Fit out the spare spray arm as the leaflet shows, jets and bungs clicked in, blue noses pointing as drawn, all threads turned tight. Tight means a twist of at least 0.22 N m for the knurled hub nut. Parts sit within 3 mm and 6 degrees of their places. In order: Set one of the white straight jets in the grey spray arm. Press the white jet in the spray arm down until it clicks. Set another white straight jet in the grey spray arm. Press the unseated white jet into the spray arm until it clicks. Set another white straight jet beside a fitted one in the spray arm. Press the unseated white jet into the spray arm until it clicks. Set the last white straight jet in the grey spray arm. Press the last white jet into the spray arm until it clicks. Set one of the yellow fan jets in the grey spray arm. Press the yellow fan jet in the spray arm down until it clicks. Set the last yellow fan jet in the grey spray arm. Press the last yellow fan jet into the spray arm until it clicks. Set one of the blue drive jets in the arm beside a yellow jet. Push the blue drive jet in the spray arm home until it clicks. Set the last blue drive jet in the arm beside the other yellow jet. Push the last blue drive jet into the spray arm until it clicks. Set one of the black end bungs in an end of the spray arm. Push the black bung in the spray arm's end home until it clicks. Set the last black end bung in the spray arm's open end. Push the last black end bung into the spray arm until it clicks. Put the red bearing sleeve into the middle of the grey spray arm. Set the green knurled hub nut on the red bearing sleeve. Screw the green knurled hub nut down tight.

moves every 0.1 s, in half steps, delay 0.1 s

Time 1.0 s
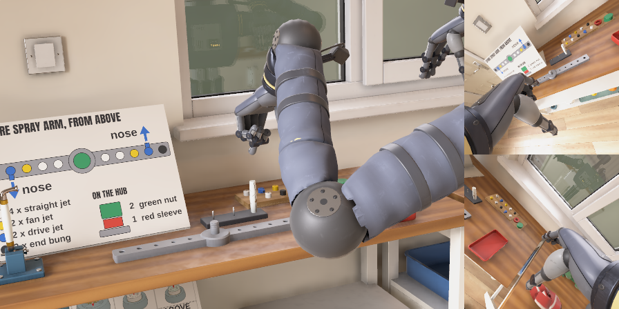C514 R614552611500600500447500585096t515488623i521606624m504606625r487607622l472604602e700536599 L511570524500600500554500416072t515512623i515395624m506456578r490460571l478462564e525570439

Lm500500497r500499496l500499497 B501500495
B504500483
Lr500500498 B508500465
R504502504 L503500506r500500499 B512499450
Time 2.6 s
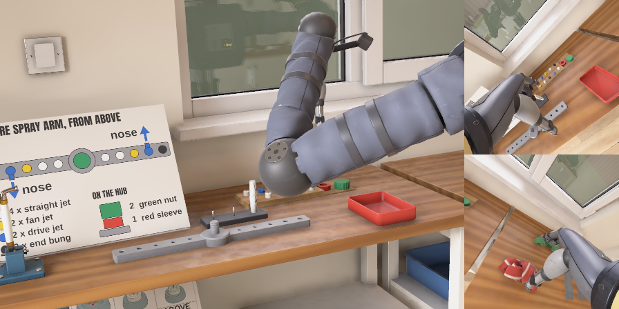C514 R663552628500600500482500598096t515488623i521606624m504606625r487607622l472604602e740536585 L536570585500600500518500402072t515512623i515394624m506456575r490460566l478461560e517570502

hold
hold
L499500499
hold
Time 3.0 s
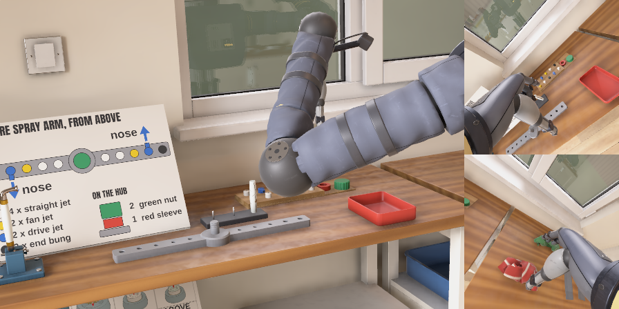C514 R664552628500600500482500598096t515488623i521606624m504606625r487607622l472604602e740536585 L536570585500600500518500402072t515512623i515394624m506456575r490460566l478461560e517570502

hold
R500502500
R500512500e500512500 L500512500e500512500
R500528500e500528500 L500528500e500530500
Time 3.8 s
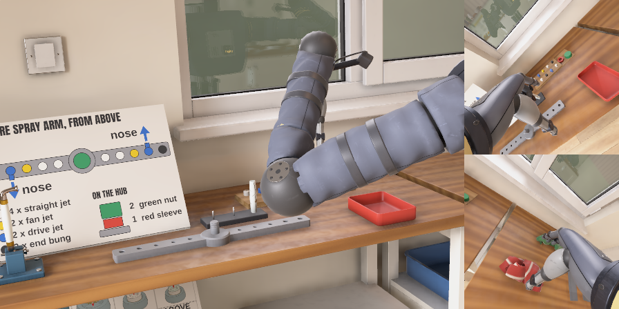C514 R664562628500600500482500598096t515488623i521606624m504606625r487607622l472604602e740544585 L536580585500600500518500402072t515512623i515394624m506456575r490460566l478461560e518578501

R501524499e499532501 L500522500e498532507
hold
hold
hold
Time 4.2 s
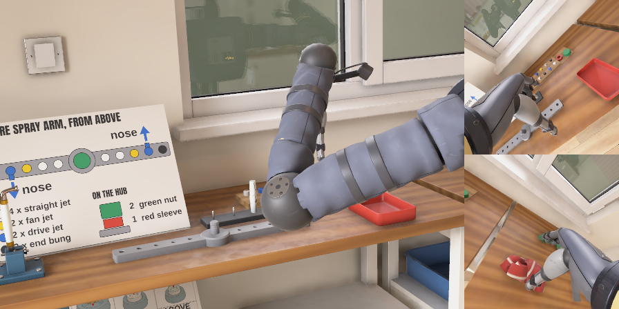C514 R664566628500600500482500598096t515488623i521606624m504606625r487607622l472604602e740551585 L536584585500600500518500402072t515512623i515394624m506456575r490460566l478461560e517584502

hold
hold
Lt500493502i500507502
Lt500488502i500511502
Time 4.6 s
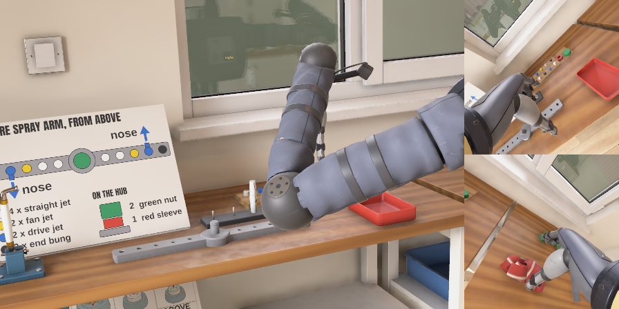C514 R664566628500600500482500598096t515488623i521606624m504606625r487607622l472604602e740550585 L536584585500600500518500402072t515512623i515395624m506456575r490460566l478461560e517584502

L501498499t500489501i500512501
Lt500490500i500511500
Lt500492499i500510499
Lt500490500i500511500
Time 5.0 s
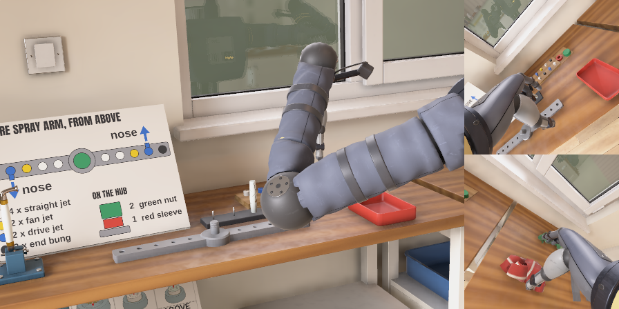C514 R664566628500600500482500598096t515488623i521606624m504606625r487607622l472604602e740550585 L536584585500600500518500402049t515498625i515411626m506456575r490460566l478461560e517584502

Lt500489500i500512500
Lt500489500i500512500
Lt500490500i500512500
Lt500491500i500511500
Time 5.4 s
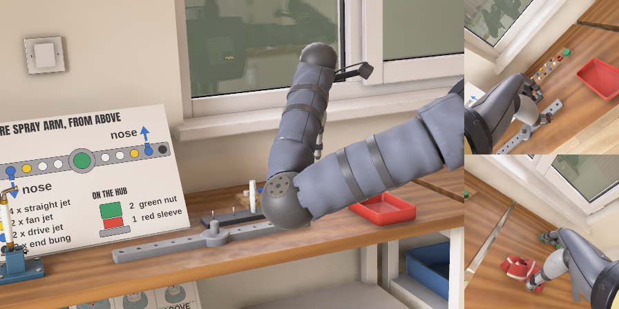C514 R664566628500600500482500598096t515488623i521606624m504606625r487607622l472604602e740550585 L536584585500600500518500402029t515485625i515426625m506456575r490460566l478461560e517584502

Lt500491500i500505500
L500502503t500498499i500504499
L503504509500500497500t502480495i503522493m500500498r500500498l501500498
L507508519499500496500t500496500i500501500m500500499r500500499l501500500e500496511
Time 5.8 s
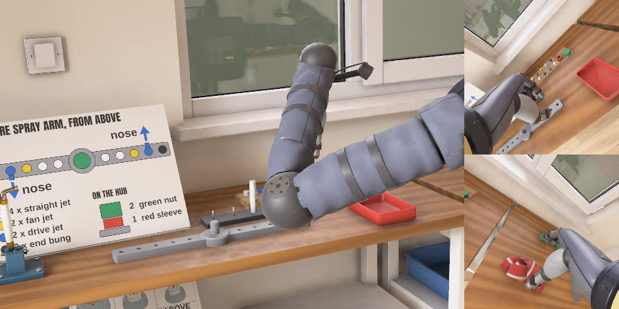C514 R664566628500600500482500598096t515488623i521606624m504606625r487607622l472604602e740550585 L536584585500600500518500402015t515476624i516435625m506456574r490460566l478461560e517584502

L508510528497500494500t499499501m500500501r500500501e498492516
L509512536497500491500i498489503m500500501r500500501e499492520
L512516541497500489500e502492526
L512520547496500490500e502490528
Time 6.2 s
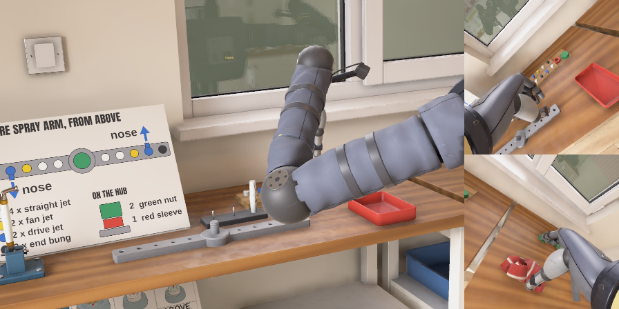C514 R664566628500600500482500598096t515488623i521606624m504606625r487607622l472604602e740550585 L538586592506600498518497402011t515471624i516435625m506456574r490460566l479461560e518583506

L513522551496500490500e502486531
L514524556496498490500e502482534
L511524558496496493500e503478538
L507526560496494493500e503474538
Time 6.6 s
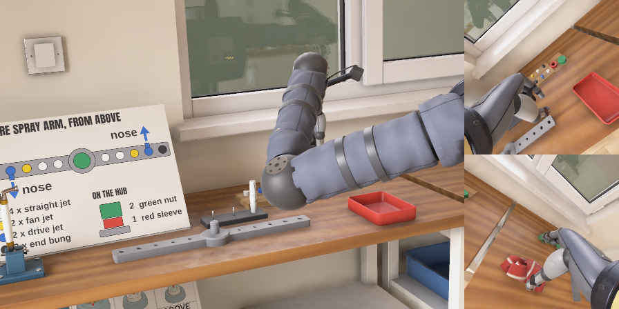C514 R664566628500600500482500598096t515488623i521606624m504606625r487607622l472604602e740551585 L541592604514599494519491402011t515472624i515435625m506456574r490460566l479461560e518580514

L501526559497492494500e505470540
L496526559497490497500e505468537
L487524556496490498500e505462537
R500500500 L477522555497488503500e505460534
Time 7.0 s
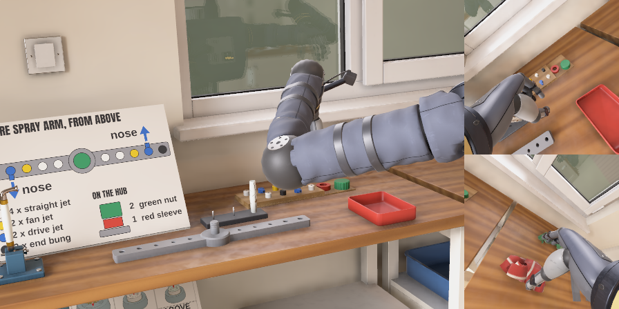C514 R664566628500600500482500598096t515488623i521606624m504606625r487607622l472604602e740551585 L541598617518598491524487404011t515472624i515435625m506456574r490460566l479461560e519573522

L469516552498484504500e506458533
L461512546500484506500e506458530
L451504541501484510500e505454523
L443498535503482511500e505454523
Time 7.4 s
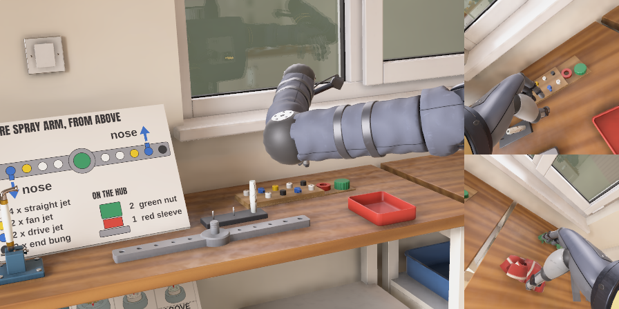C514 R664566628500600500482500598096t515488623i521606624m504606625r487607622l472604602e740550585 L533601628515598491535486407011t515472624i515435625m506456574r490460566l479461560e521564530

L438492531504482510500e505458517
L437486524505482511500e504462513
L439482520505484511500e504464510
L440480515505486511500e503466509
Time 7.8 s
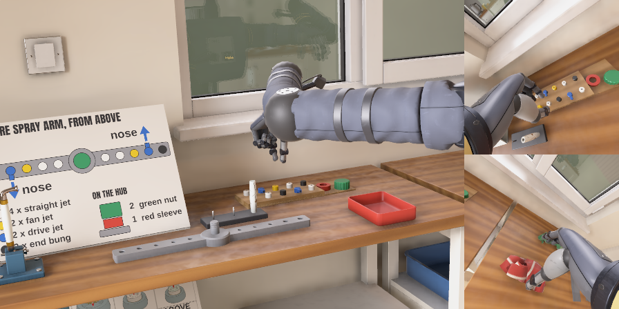C514 R664566628500600500482500598096t515488623i521606624m504606625r487607622l472604602e740550585 L519599634508600495548492413011t515472624i515435625m506456574r490460566l479461560e522555534

L447478511505488511500e506470506
L457480507505488509500e503474503
L466482505504492507500e501484501
L476488504501496504500e503492500
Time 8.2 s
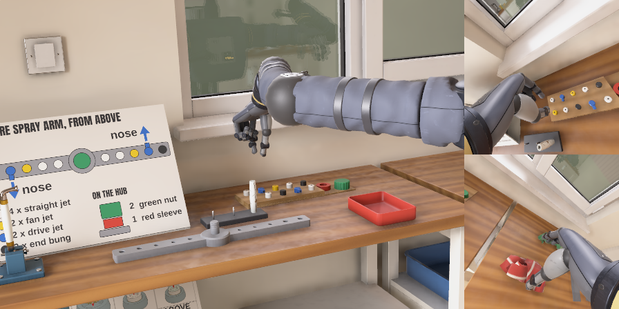C514 R664566628500600500482500598096t515488623i521606624m504606625r487607622l472604602e740551585 L508595636501600499557499418011t515472624i515435625m506456574r490460566l479461560e523548536

L490496501501498501500e501492504
L497498500
hold
hold
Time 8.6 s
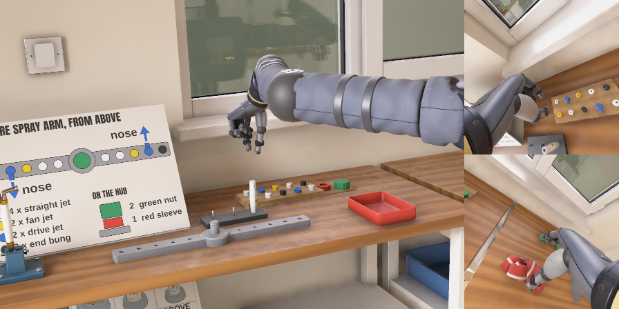C514 R664566628500600500482500598096t515488623i521606624m504606625r487607622l472604602e740551585 L506593637500600500558500418011t515472624i515435625m506456574r490460566l479461560e523546536

hold
L496516504
L490534510
L487548515
L484552518500498500500
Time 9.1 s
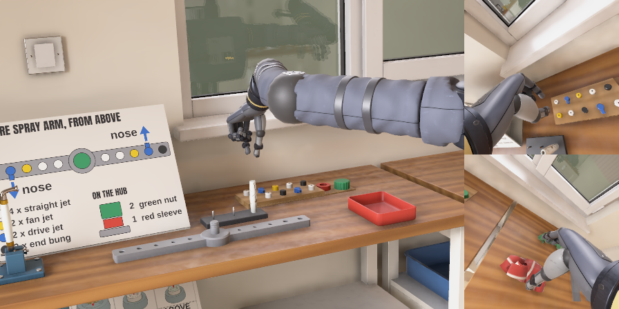C514 R664566628500600500482500598096t515488623i521606624m504606625r487607622l472604602e740551585 L505597638500600500557500418011t515472624i515435625m506456574r490460566l479461560e523548537

L487548515
L490538512
L491528508
L494520506
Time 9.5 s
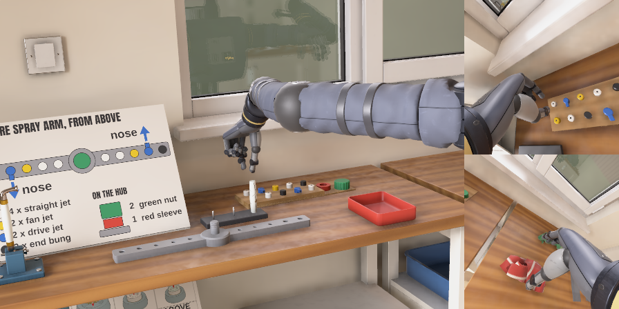C514 R664566628500600500482500598096t515488623i521606624m504606625r487607622l472604602e740551585 L502607641500600500558500419011t515472624i515435625m506456574r490460566l479461560e527553541

L496514504
L497510503
hold
hold
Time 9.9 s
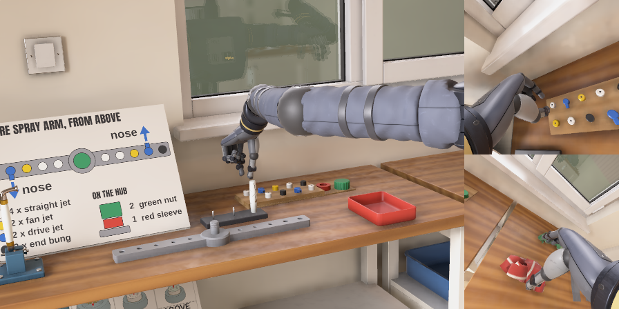C514 R664566628500600500482500598096t515488623i521606624m504606625r487607622l472604602e740551585 L500611642500600500558500419011t515472624i515435625m506456574r490460566l479461560e528555543

hold
hold
L500516500
L500532500
L501538501
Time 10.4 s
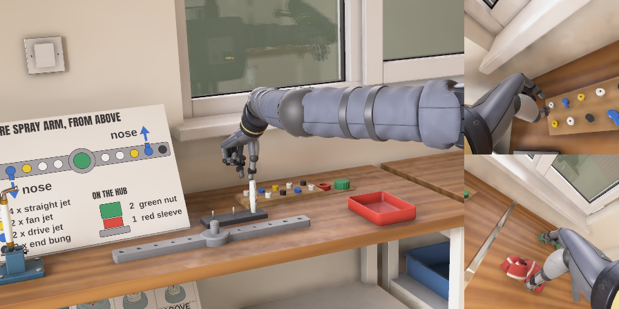C514 R664566628500600500482500598096t515488623i521606624m504606625r487607622l472604602e740551585 L500613642500600500558500419011t515472624i515435625m506456574r490460566l479461560e528555543

L501534501
L500526500
L499520499
L500516500
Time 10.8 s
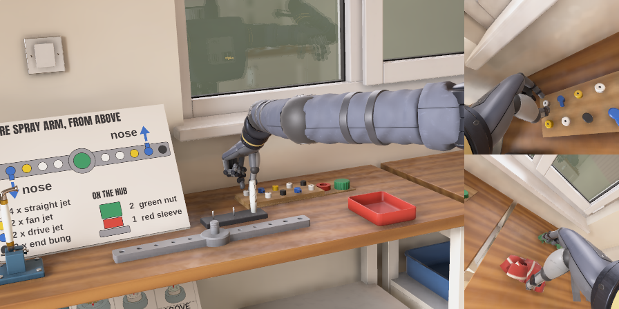C514 R664566628500600500482500598096t515488623i521606624m504606625r487607622l472604602e740551585 L500620642500600500558500419011t515472624i515435625m506456574r490460566l479461560e529559544

L500514500
L500508500
hold
hold
L500500500
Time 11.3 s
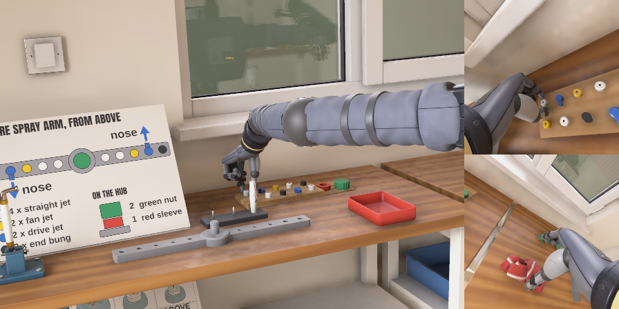C514 R664566628500600500482500598096t515488623i521606624m504606625r487607622l472604602e740551585 L500622642500600500558500419011t515472624i515435625m506456574r490460566l479461560e530560544

L500498500t500495500i500503500
Lt500494500i500504500
Li500505500
Lt500495500i500505500
Lt500499500i500501500
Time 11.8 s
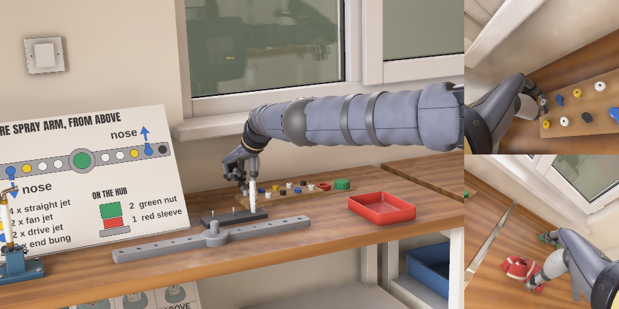C514 R664566628500600500482500598096t515488623i521606624m504606625r487607622l472604602e740551585 L500622642500600500558500419004t515467625i515438626m506456574r490460566l479461560e530560544

Lt501495498i501505498m500500499r500500499l500500499
Lt501490497i501509497m500500497r500500497l500500497
Lt501488496i502511496
L500496500m500500497r500500497l501500497
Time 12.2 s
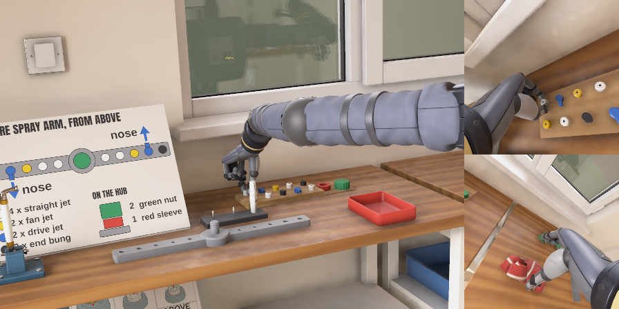C514 R664566628500600500482500598096t515488623i521606624m504606625r487607622l472604602e740551585 L500622642500600500558500419003t515466624i516440625m506456572r490460564l479461558e530560544

L500480500m500500497r500500497l501499497
L500458497m500500497r500500497e490476493
L493438487m500500497r500500497l500500498e481466483
L484430471499498501500i501511497m500500497r500500497l500500498e472462471
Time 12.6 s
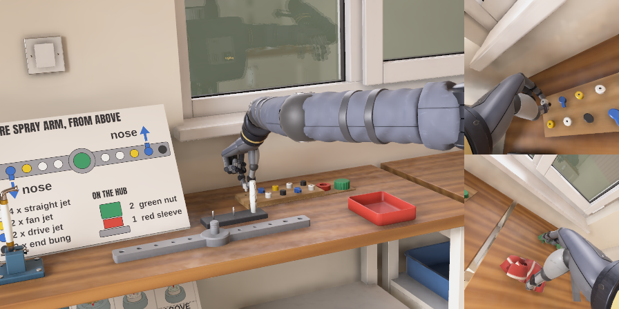C514 R664566628500600500482500598096t515488623i521606624m504606625r487607622l472604602e740551585 L500616642500600500558500419002t515465624i516440625m506456569r490460561l479460555e529558544

L470448445500494500500
L458472421500492500500m500500497r500499498l500499498
L456488407500490500500
L464492401499488499500m500500497r499499498
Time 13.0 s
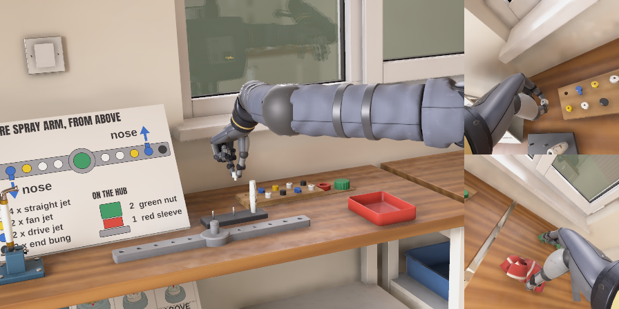C514 R664566628500600500482500598096t515488623i521606624m504606625r487607622l472604602e740550585 L493606628499600500562500422002t515465624i515440625m506456565r491459558l479460552e520552532

L477496398499486499500
L488498398500484500500m500499498r499499499l500499499
L501502397500484500500
L511506398499486499500
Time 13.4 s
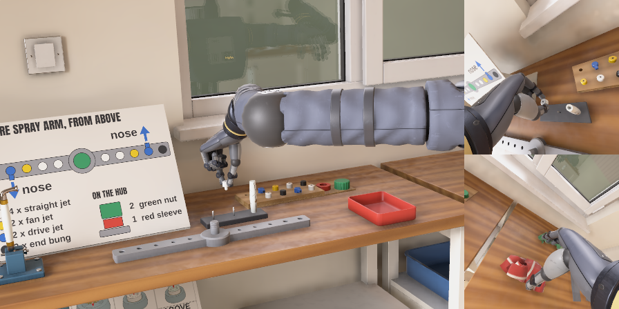C514 R664566628500600500482500598096t515488623i521606624m504606625r487607622l472604602e740550585 L489605606499600500570501429003t515465624i515440625m507455563r490459556l478459551e512551510

L518510409499488499500r500498499
L523510420499488499500
L523512434499490499500
L520514451499494499500
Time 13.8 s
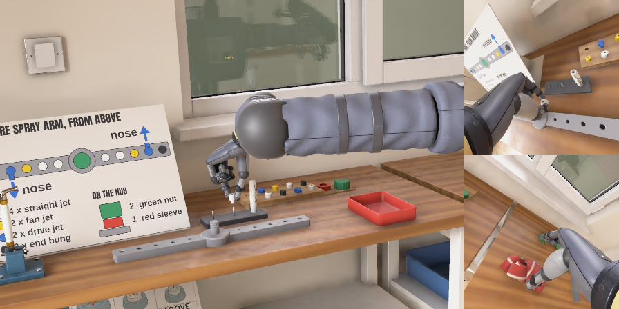C514 R664566628500600500482500598096t515488623i521606624m504606625r487607622l472604602e740550585 L493607587500600500577501436003t515465624i515440625m507455562r490457556l478458551e509551491

L511518471
L505520485
L502516496
L500512500
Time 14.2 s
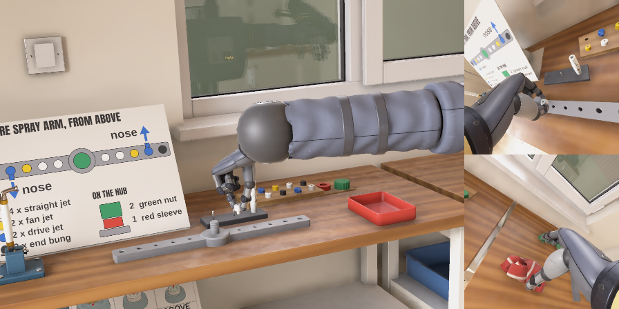C514 R664566628500600500482500598096t515488623i521606624m504606625r487607622l472604602e740550585 L496611581500600500578500438003t515465624i515440625m507455562r490457556l478458551e509551485

hold
L500502500
hold
hold
L501518499500498500500
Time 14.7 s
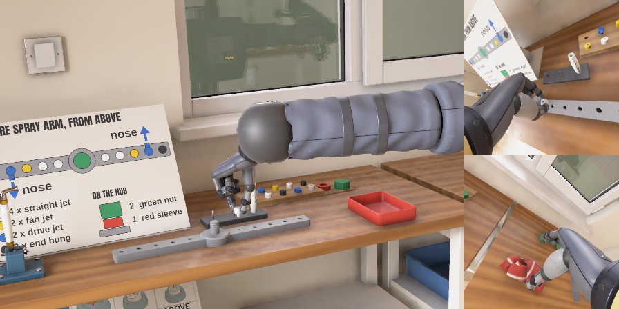C514 R664566628500600500482500598096t515488623i521606624m504606625r487607622l472604602e740550585 L496612581500600500578500437003t515465624i515440625m507455562r490457556l478458551e509551485

L502532496
L502534496
L500528497
L500524497
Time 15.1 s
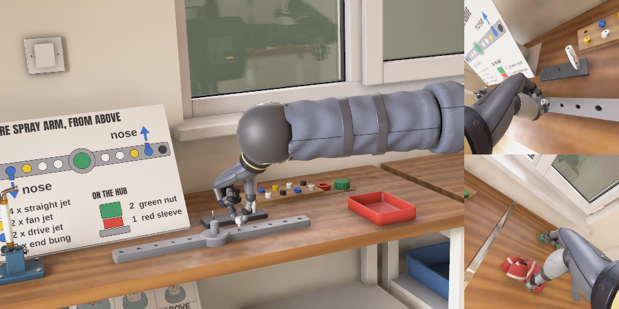C514 R664566628500600500482500598096t515488623i521606624m504606625r487607622l472604602e740550585 L496618580500600500579500438003t515465624i515440625m507455562r490457556l478458551e509552486

L500518500
L500510500
hold
hold
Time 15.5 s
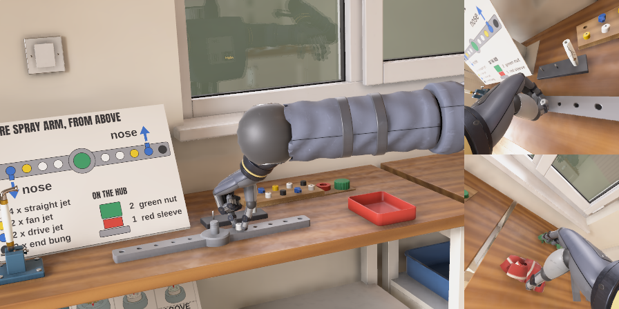C514 R664566628500600500482500598096t515488623i521606624m504606625r487607622l472604602e740550585 L496621580500600500579500438003t515465624i516440625m507455562r490457556l478458551e509552486

Lt501492498i501508497
Lt500497499i500503499
Lt500501500i500499500
Lt500502500i500498500
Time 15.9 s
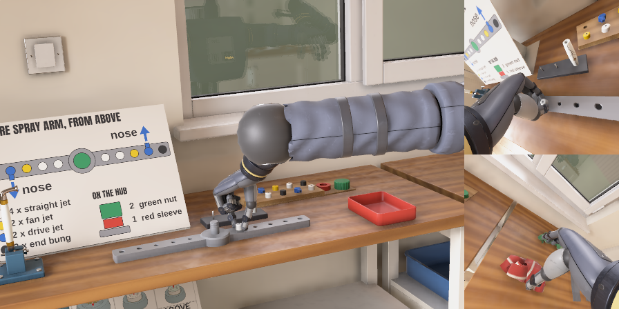C514 R664566628500600500482500598096t515488623i521606624m504606625r487607622l472604602e740550585 L496621580500600500579500438004t515466624i515439625m507455562r490457556l478458551e509552486

L500502500t500503500i499497500
Lt500503500i499496500
Lt500503500
hold
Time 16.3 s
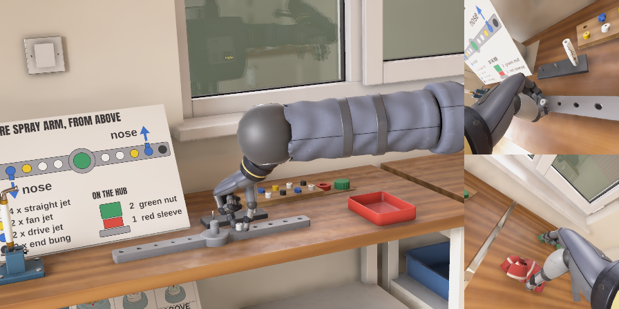C514 R664566628500600500482500598096t515488623i521606624m504606625r487607622l472604602e740550585 L496621580500600500579500438009t514469624i515436625m507455562r490457556l478458551e509552486

L500498500i500497500
L500486500
L499472501i500499500m500500501r500501501l500500501
L491476505i500501500m500501505r500502504l500502504
L483488508t501501500m500502507l500501503
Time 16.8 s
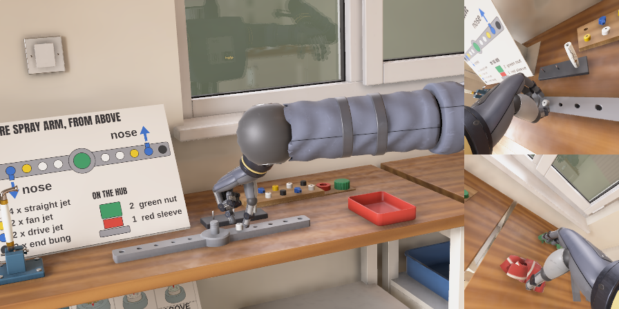C514 R664566628500600500482500598096t515488623i521606624m504606625r487607622l472604602e740550585 L496619580500600500579500438012t514471624i515433625m507455563r490457556l478458551e509552486

L478496512m500501505r500501506l501502505
L478500512i500501500l500500503
L487504507m500500502r500500504l500500503
L496508501r500500502
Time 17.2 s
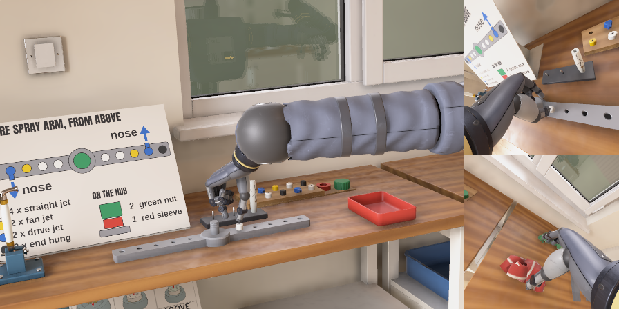C514 R664566628500600500482500598096t515488623i521606624m504606625r487607622l472604602e740550585 L491617582500600500579500438011t515471624i515434625m507457569r490459562l478460556e509552488

L499512499m500500502r500500502l501500502
L499518499m500500502
L497524497m500500502
L496532496m499500502r500501501l500501501
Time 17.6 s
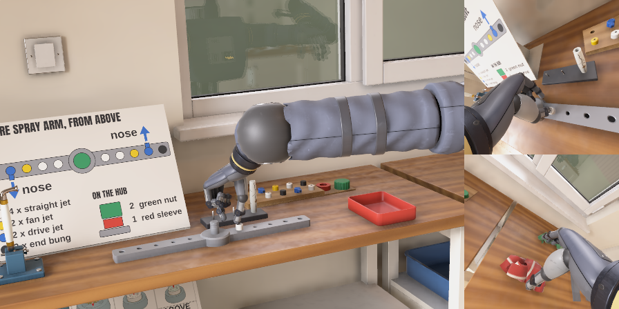C514 R664566628500600500482500598096t515488623i521606624m504606625r487607622l472604602e740550585 L491618583500600500579500438011t515471624i515434625m507457571r490459565l479460559e509552488

L493538496m499500502
L493542496t499501501
L493544496
Lt499502502m500499501
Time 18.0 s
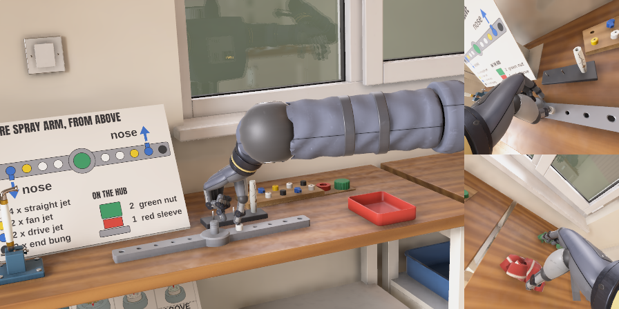C514 R665566627500600500482500598096t515488623i521606624m504606625r487607622l472604602e740550585 L491619582501600501578500438010t516471623i515434625m506457573r490460566l478461560e509553488

hold
Lt499503502
L493540496t499504502
L493522496
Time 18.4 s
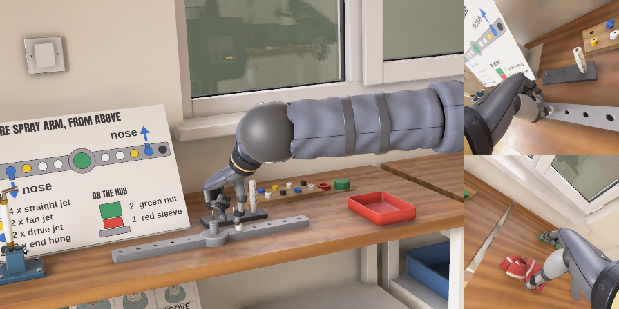C514 R665566627500600500482500598096t515488623i521606624m504606625r487607622l472604602e740551585 L491619582501600501578500438009t515469624i515434625m506456574r490460566l478461560e509553488

L494498497t499505502
L500460500t498506502
L515424505
L550426518t500499499
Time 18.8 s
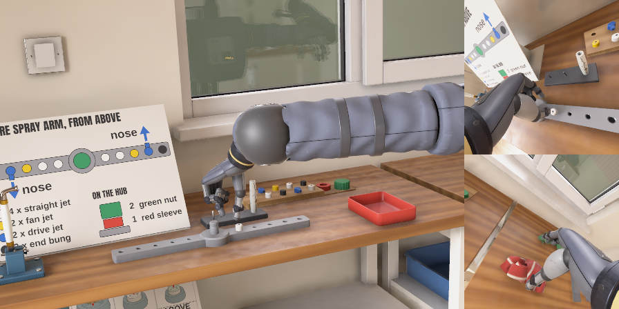C514 R663566628500600500482500598096t515488623i521606624m504606625r487607622l472604602e740551585 L490613583501600500579499438014t514474626i515434625m506456574r490460566l478461560e509552487

L581452536500502503500
L588476555t501498499
L583486564t500499499
L577488573e509500585
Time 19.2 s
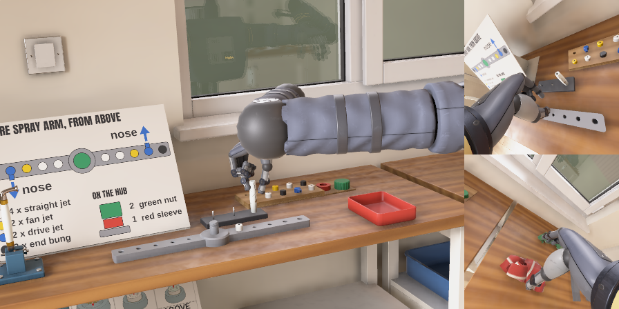C514 R664566628500600500482500598096t515488623i521606624m504606625r487607622l472604602e740550585 L507604592499600500578500438012t515472625i515434625m506456574r490460566l478461560e509552494

L572492578e517500594
L560496586e526504600
L550502593e531502597
L539506599500502500500
